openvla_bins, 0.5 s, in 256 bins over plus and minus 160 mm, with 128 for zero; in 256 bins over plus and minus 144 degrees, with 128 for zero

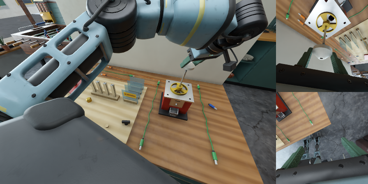R 393 68 94, -1 71 71, 85 38 -37, 110. L 228 -125 448, -14 22 97, -97 17 -17, 54. Base. Head 32 45. Camera 520, 0 -70 -71

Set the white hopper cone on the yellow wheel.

128 128 128 128 128 128 255 127 135 135 128 128 128 102 128 128 128 128 128
